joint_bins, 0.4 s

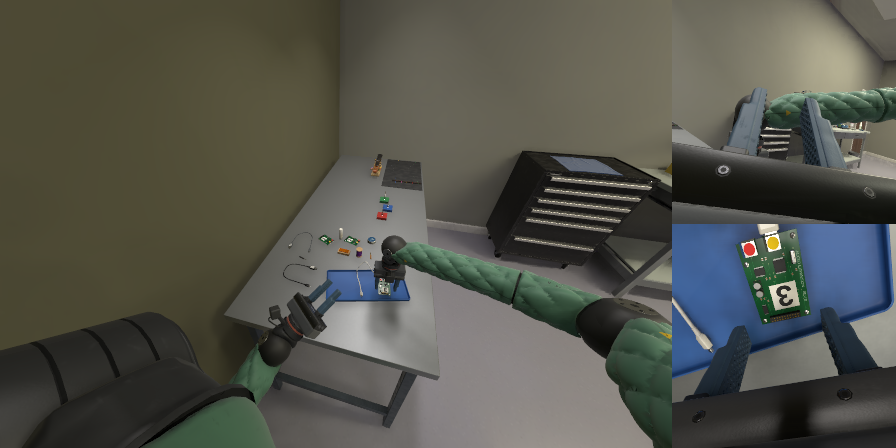R joints 72 10 -98 83 -107 77 54, 729 168 52, -1 1 -100, 39 -92 -1, 62. L joints -35 8 9 138 139 -28 60, 460 252 286, 79 -36 49, -41 -91 -1, 31. Torso joints 861. Camera 135 47 785, 69 41 -59, 51 -86 0

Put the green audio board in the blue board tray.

144 133 139 144 141 145 134 143 128 128 128 128 128 128 128 71 128
